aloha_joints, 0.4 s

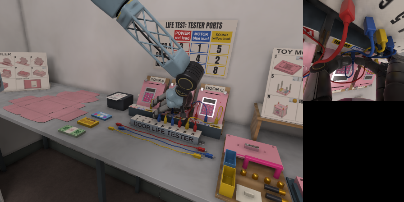R joints -61 74 -47 90 -65 -64 -32, 701 539 75, 9 65 -76, -99 16 2, 5, tips 0 -16 157, 30 88 178, 0 12 160, -30 95 176. Torso joints 590. Base. Camera 375 -188 402, 27 90 -34, 96 -27 5
[-1.064, 1.293, -0.812, 1.577, -1.133, -1.117, -0.561, 0.03, 0.000, -0.016, 0.157, 0.030, 0.088, 0.178, 0.000, 0.012, 0.160, -0.030, 0.095, 0.176, 0.590, 0.000, 0.000, 0.000]

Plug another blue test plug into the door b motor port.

[-1.064, 1.290, -0.812, 1.578, -1.136, -1.120, -0.563, 0.00, 0.000, -0.001, 0.148, 0.030, 0.087, 0.178, 0.000, -0.012, 0.144, -0.030, 0.095, 0.176, 0.590, 0.000, 0.000, 0.000]
